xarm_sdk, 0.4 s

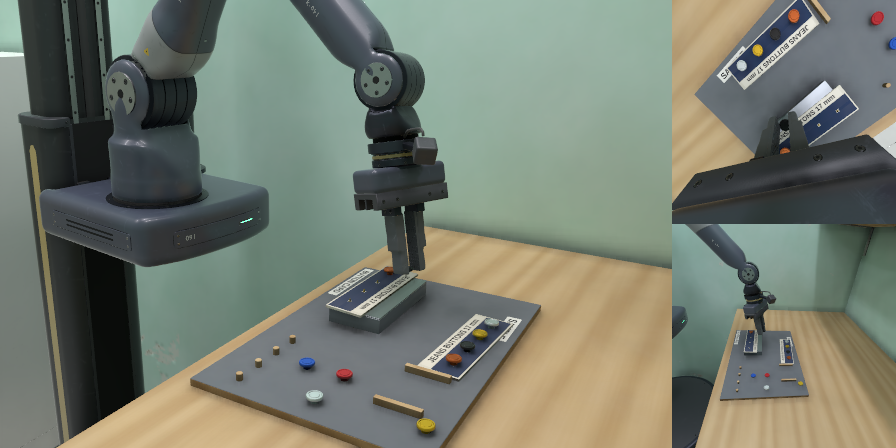R 542 5 72, 22 -6 -97, -32 -95 -1, 15. Camera 934 -668 355, -58 76 -29, 80 61 2
arm.set_servo_cartesian([541.6, 4.7, 72.2, -179.5, -13.0, -18.9])
arm.set_gripper_position(119)

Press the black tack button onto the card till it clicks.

arm.set_servo_cartesian([491.2, 5.5, 70.2, -179.7, -12.5, -25.9])
arm.set_gripper_position(0)
